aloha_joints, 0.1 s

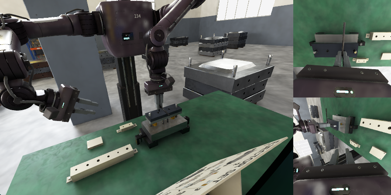R joints 85 70 -103 82 -76 56 86, 417 -300 233, -21 79 -57, 15 -55 -82, 22. L joints 107 0 -125 92 -54 15 -4, 444 -31 169, 0 0 -100, -9 -100 0, 4. Torso joints 848. Base. Camera 901 -290 481, -82 36 -45, 44 90 -7
[1.862, 0.001, -2.179, 1.602, -0.949, 0.266, -0.065, 0.04, 1.487, 1.221, -1.793, 1.439, -1.322, 0.970, 1.501, 0.20, 0.848, 0.000, 0.000, 0.000]

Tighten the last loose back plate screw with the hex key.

[1.817, 0.051, -2.115, 1.603, -1.033, 0.229, 0.310, 0.00, 1.485, 1.219, -1.794, 1.436, -1.320, 0.970, 1.500, 0.20, 0.849, 0.000, 0.000, 0.000]
